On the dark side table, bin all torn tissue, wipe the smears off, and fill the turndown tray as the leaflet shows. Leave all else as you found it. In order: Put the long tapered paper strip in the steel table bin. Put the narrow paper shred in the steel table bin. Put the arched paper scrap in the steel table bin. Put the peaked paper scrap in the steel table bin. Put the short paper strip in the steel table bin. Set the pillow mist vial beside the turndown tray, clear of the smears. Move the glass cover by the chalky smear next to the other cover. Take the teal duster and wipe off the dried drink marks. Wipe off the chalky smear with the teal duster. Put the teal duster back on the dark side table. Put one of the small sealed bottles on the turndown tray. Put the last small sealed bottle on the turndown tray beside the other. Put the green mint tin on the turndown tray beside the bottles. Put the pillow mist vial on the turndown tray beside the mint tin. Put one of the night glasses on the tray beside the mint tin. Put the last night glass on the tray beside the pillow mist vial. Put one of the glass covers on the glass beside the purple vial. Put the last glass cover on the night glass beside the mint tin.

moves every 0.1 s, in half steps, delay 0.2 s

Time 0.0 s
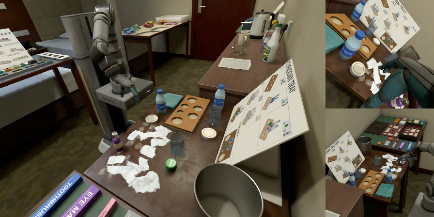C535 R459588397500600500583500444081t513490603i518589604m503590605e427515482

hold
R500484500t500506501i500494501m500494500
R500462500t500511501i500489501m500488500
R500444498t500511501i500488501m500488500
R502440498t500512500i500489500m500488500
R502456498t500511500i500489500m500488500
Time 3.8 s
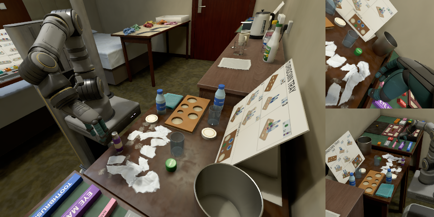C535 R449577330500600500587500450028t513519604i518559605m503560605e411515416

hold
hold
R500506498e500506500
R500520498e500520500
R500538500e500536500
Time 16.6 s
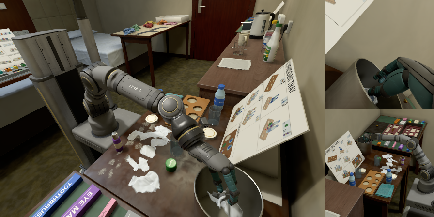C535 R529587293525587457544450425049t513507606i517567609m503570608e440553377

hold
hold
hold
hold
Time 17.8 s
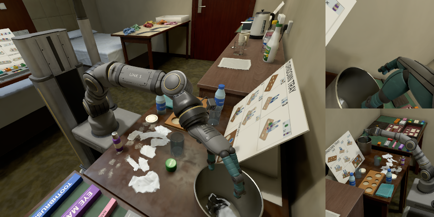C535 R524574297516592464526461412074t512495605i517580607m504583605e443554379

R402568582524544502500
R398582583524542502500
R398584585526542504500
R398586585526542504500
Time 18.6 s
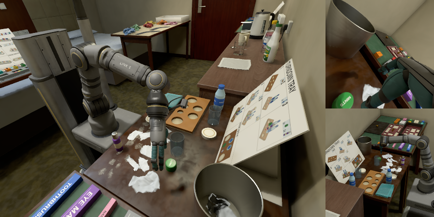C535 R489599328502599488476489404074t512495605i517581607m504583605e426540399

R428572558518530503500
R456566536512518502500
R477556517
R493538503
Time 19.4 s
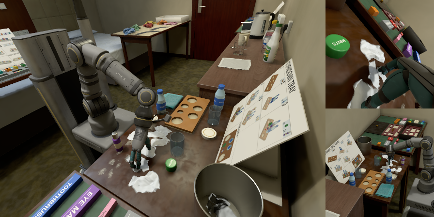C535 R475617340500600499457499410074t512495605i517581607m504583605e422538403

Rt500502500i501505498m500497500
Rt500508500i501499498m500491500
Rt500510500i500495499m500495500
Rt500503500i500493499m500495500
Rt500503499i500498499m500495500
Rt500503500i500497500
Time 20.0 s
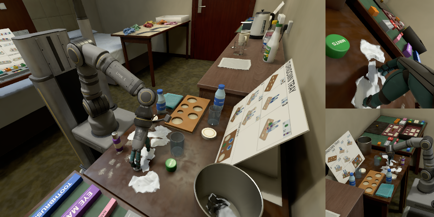C535 R475617340500600499458499409062t512503605i518576606m504578605e422538403

Ri500499500m500499500
Ri500498500m500498500
Rt500504500i500498500
Rt501509500i500495500m500497500
Rt500501500i500499500
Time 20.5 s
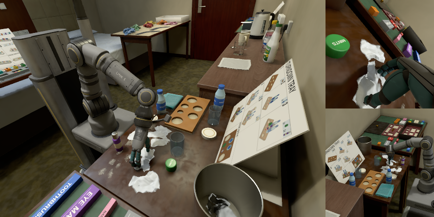C535 R475617340500600499458500409057t512505605i518574605m504575605e422538403

Rt500498500
hold
Rt500497500i500501500
Rt500497500m499500501
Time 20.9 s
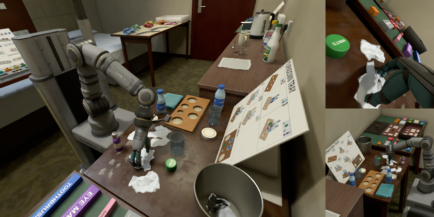C535 R475617340500600500458500409054t513506605i518572605m504573605e422538403

Rt500502500i500497500m500497501
Rt500504500i500495500m500495500
R500502500t500504500m500495500
R500502500502502500500t500504500i500495500m500495500
Ri500495500m500495500
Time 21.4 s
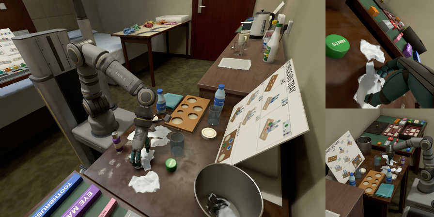C535 R475617340500600499458499409048t513508605i518568605m504570605e422538403

Rt500504500i500495500m500495500
R500502500500500500500t500504500i500495500m500495500
Rt500504500i500495500m500495500
Rt500504500i500494500m500495500
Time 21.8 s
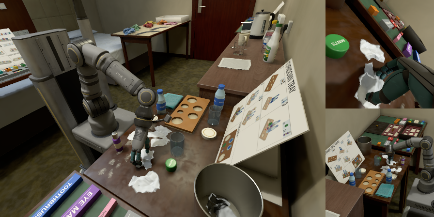C535 R475617340500600500457500410039t513512605i517563605m504564605e423538402

Rt500505500i500494500m500495500
Rt500505500i500494500m500495500
Rt500505500i500494500m500495500
Rt500506500i500493500m500495500
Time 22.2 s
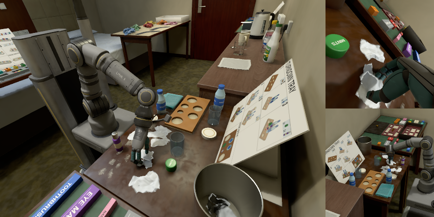C535 R475617340500600500457500410031t513515605i517558606m504559605e423538403

Rt500506499i500493499m500495500
Rt500506500i500492499m500495500
Rt500505500i500492499m500495500
Rt500504500m500495500
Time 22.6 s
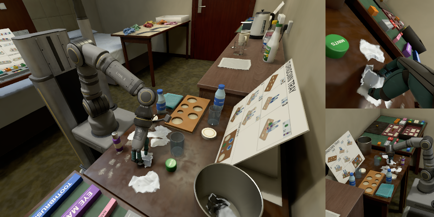C535 R475617340500600499457500410018t513522604i518552605m504553605e423538403

Rt500506500i500495500m500495500
Rt500506500i500495500m500495500
Rt500507500i500495500m500495500
Rt500508499i500495499m500495500
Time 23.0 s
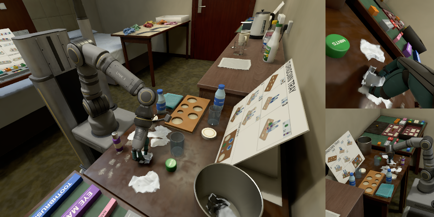C535 R475617341500600500457500410008t513525605i518544606m504546605e423538403

Rt500509499i500495499m500495500
Rt500509499i500496499m500495500
Rt500508499m500495499
Rt500509499
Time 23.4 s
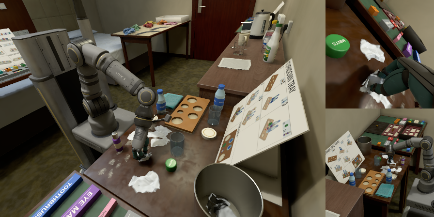C535 R475617341500600500457500410000t512530605i518540605m504541606e423538403

Rt500507498m500499499
Rt501512496i499494498m500498499
Rt502517494i499490496m500495498
Rt502520493i498489495
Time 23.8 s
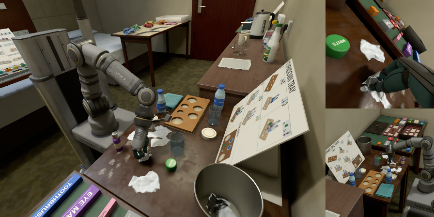C535 R475617341500600500457500410000t512531606i518540605m504539605e422538403

Rt502519493
Ri496492496
hold
hold
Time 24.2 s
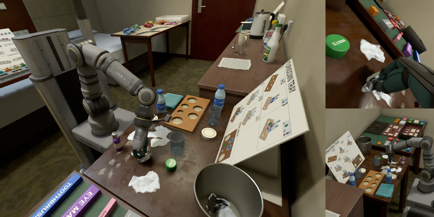C535 R475617341500600500457500410000t512533605i521538604m503538605e423538403

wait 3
R500476498496494499500
R501446496492486501500
R509406493484474499500
R521382485480464499500
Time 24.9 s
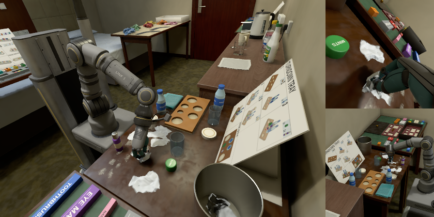C535 R475613340500600498460498408000t512534605i521538604m503538605e421538405

R541374468476458498500
R559380449474456500500
R580400430474456500500
R592418419476458498500
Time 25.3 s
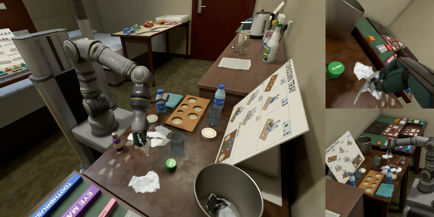C535 R481592335503599484483485403000t512534605i521538604m503538605e416537409

R599432412476458498500
R601436411476460498500
R603438409476460498500
R606438407476458496500e553530423
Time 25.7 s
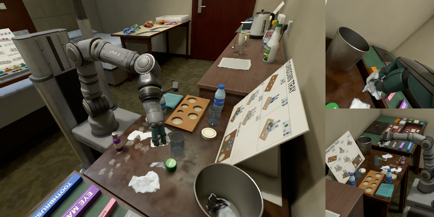C535 R498577320508596472509471405000t512534605i521538604m503538606e424539401

R606444407474456496500
R600456406474456496500
R590492417476462496500
R576532431480468497500
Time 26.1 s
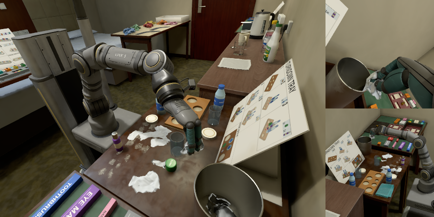C535 R518567303518591462533458416000t511534605i521538604m502539606e434546386

R552578454486480496500
R533606471
R514604488
R505580495
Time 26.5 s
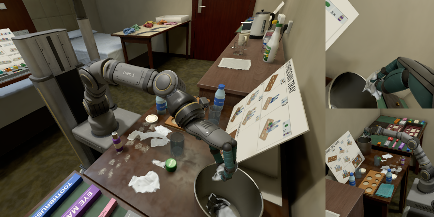C535 R528577293525586456544450425000t511534605i521538604m502539606e440552379

R500544498
hold
R500504500
hold
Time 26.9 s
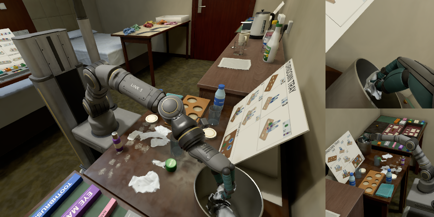C535 R529587292526586456544449426000t511534605i521538604m502539606e442553379

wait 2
Rt502504498i497502500m500505500
Rt501483501i498520504m500524502
Rt501470501i498537502m500534501
Rt502466500i498534500m501531499
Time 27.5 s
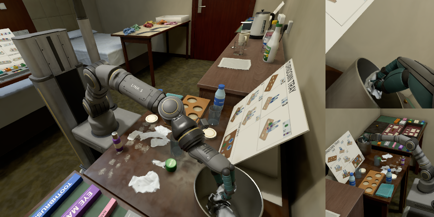C535 R529587292525586456544449426010t512528605i520549607m502552607e442553379

Rt501478499i498522498
Rm501508498
Rt500497499
hold
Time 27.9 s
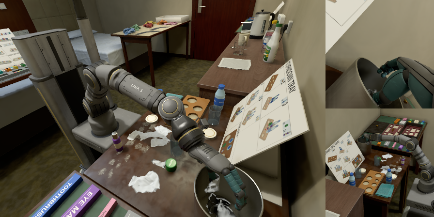C535 R529587292525586456544449426062t513502605i518577606m503576605e442553379

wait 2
Rt500497500i500503500m500503500
Rt500492500i500508500m500508500
Rt500491500i500507500m500510500
Ri500506499
hold
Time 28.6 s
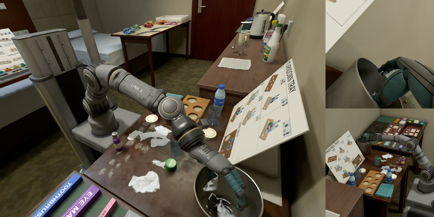C535 R529587292525586456544449426075t513496605i518584606m503582605e442553379

hold
R500488500
R503434494
R506386491
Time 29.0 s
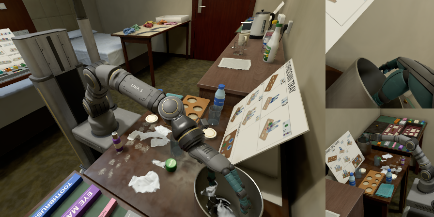C535 R529587292525586456544449425081t513492604i518586605m503588605e442553379

R504428486
R504502488
R506512491
R503472496
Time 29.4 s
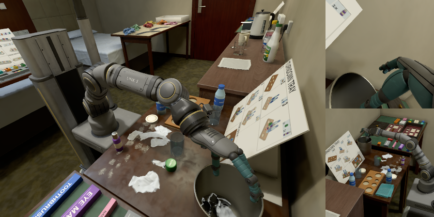C535 R530576290525586457544450425081t513492604i518586605m503588605e442555377

R500476498500500500500
R500516500
R500532500
hold
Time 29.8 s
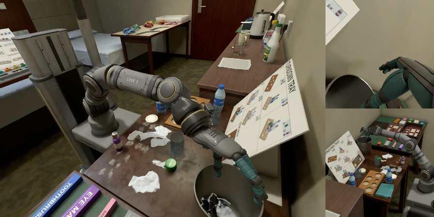C535 R530575290525586457544450425081t513492604i518586605m503588605e443556376

hold
hold
R500472500506512501500t500504501i500498500m500497500
R495446503512524500500t500505501i500499500m500499500
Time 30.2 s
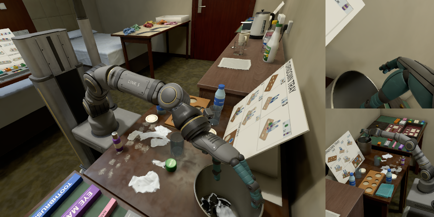C535 R530577290525586456544450425081t513492604i518586605m503588605e443555377

R483440516520536501500t500509502i500497501m500497501
R465458529524542502500t500501500i500500499m500497500
R442500548528548502500t500503500i500502499m500498500e495482521
R420538560530552501500t500507501i500499500m500497500
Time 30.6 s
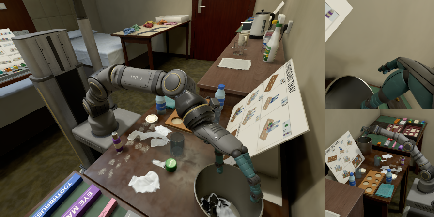C535 R528569292519590461531457416073t513498605i518582606m503585606e448559376

R402568572530554501500t500498500i500503499m500499500
R394582579530554503500t500496499
R392588580532554503500i500506498m500501500
R390590580532556503500
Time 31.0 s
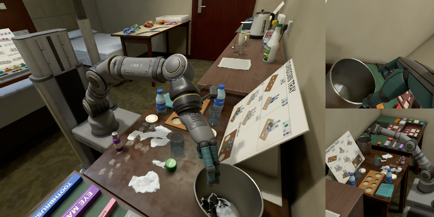C535 R512578305507597475499475403071t513498605i517579607m503583605e440549384

R395596577534558503500i501506498
R400604571532556503500
R422616557526542502500
R443622540516526502500
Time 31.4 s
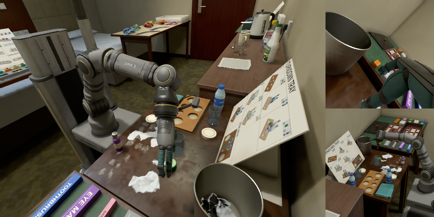C535 R495593318502600491469492405074t513496604i518581607m503583605e433543391

R468608521
R484582510
R495548503502502500500
hold
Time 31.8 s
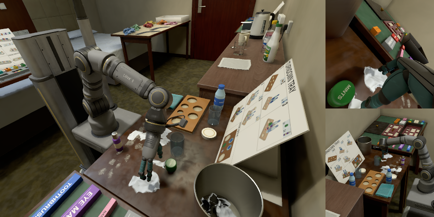C535 R486613325500600499455500411075t513496604i518582606m503583605e433543391

hold
Ri500504498
Ri500504498
Rt500503500m500498500
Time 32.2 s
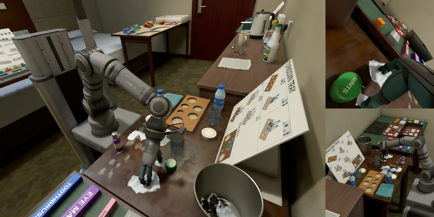C535 R485617326500600500454500411075t513496604i518582606m503584605e433544391

Rt500506500i500498499m500492500
Ri500493499m500489500
Rt499505500m500495500
Rt499505500m500495500
Ri500504499m500498500
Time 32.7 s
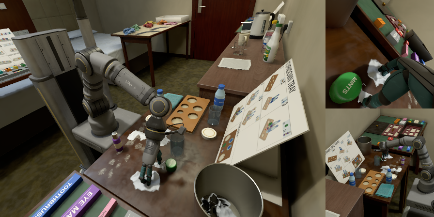C535 R485617326500600499454500411063t513502604i518578606m503576605e433544391

Rt500508500i500501500m500495500
Rt500501500m500499500
Rt501504500i500494500m500498500
Rt500498500i500499500
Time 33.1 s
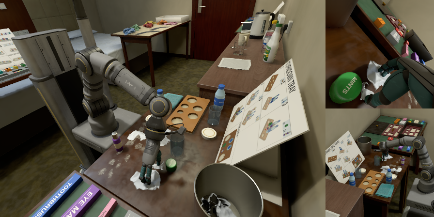C535 R485617326500600500454500411056t512508604i518577605m503575605e433544391

Rt500501500m500499501
Rt500497500i500497500m500498501
Rm500497501
Rt500498500
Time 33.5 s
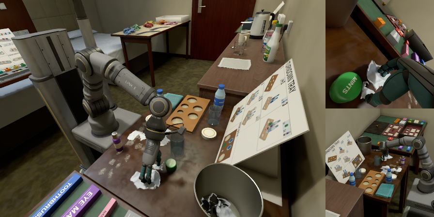C535 R485617326500600500454500411056t513507604i518576605m503575605e433544391

Ri500499500m500497500
Rm500496500
hold
Rt500504500i500496500m500495500
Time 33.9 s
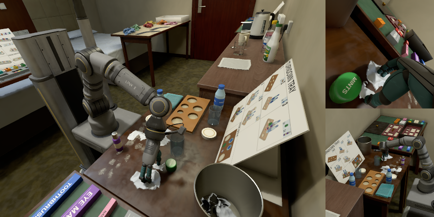C535 R485617326500600500454500411056t512506604i518573605m503574605e433544391

Rt500505500i500495500m500495500
Ri500495500m500495500
Rt500504500i500495500m500495500
Rt500504500i500495500m500495500
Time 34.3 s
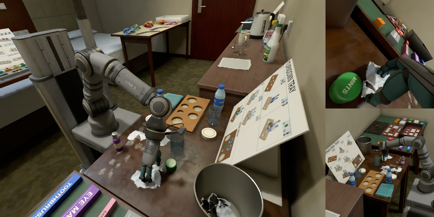C535 R485617326500600500454500411048t513509605i518569605m503571605e433544391

Rt500504500i500495500m500495500
Rt500504500i500495500m500495500
Rt500504500i500495500m500495500
Rt500504500i500495500m500495500
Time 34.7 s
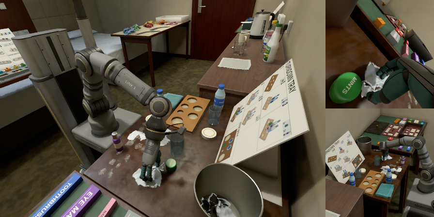C535 R485617326500600500454500411040t513513605i518566606m503566605e433544391

Rt500504500i500494500m500495500
Rt500504500i500494500m500495500
Rt500504500i500494500m500495500
Rt500504500i500493499m500495500
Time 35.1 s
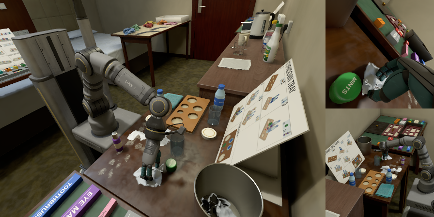C535 R485617326500600499454500411030t513518605i518562606m503559605e433544391

Rt500504500i500492499m500495500
Rt500505500m500495500
Rt500505500i500495500m500495500
Rt500505500i500496500m500495500
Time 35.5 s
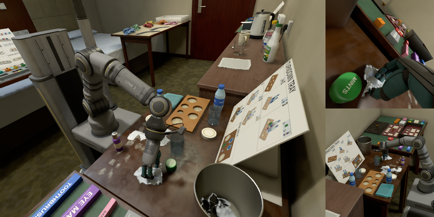C535 R485617326500600500454500411020t513522605i518555605m503554605e433544391

Rt500506500i500496500m500495500
Rt500507499i500495500m500495500
Rt500508499i500495500m500495500
Rt500509499i500495500m500495500
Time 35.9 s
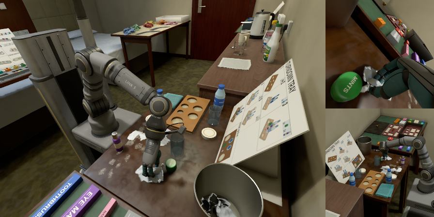C535 R486617326501600500454500411013t513524605i518551605m503548605e433543391

Ri500495500m500495500
Rt500507499i500495500m500495500
Rt500508499i500495500m500495500
Rt500508499i500494499m500496500
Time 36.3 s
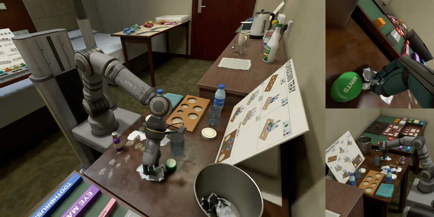C535 R485617326501600500454500411002t513529605i518545606m503542605e433543391

Ri500494498
Rt500506498i499497499m500498499
Rt501512497i499494498m500496498
Rt501517494i498491496m501494497
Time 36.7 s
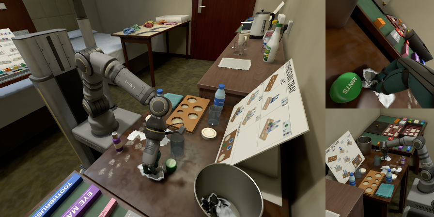C535 R485617326500600500454500411000t512530606i518542605m503540606e433544391

Rt502519494i499490496
Rt502519493i499490496m501493497
hold
Ri498490496
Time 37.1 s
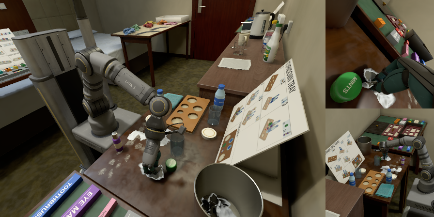C535 R485617326500600500454500411000t513531606i519541605m504539606e433543391

hold
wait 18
R498478498
R495450495500498500500
R476430486496494499500
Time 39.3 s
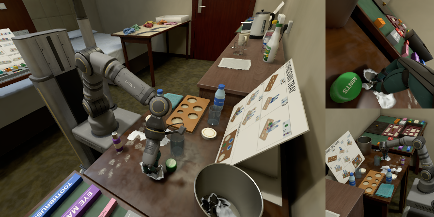C535 R485617326500600500454500411000t513531606i519540605m503538606e433543391

R457428477492486501500
R458430471486474500500
R480426473480464501500
R520408477476456500500
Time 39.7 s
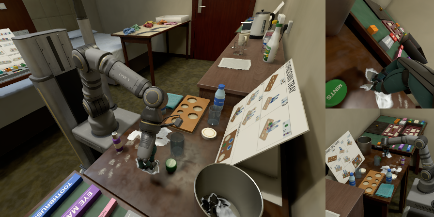C535 R480604322501600496462496408000t513531606i519540605m503538606e427540396

R556388480474454500500
R582376483474454498500
R596378485476458498500
R607388478474454498500
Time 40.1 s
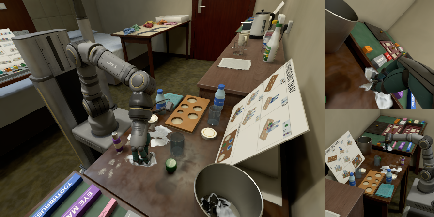C535 R485588318503598483485483403000t513531606i519540605m503538606e423539400

R614404467472450500500
R620436448468446497500
R621472428468446497500e549534435
R613516411472450498500
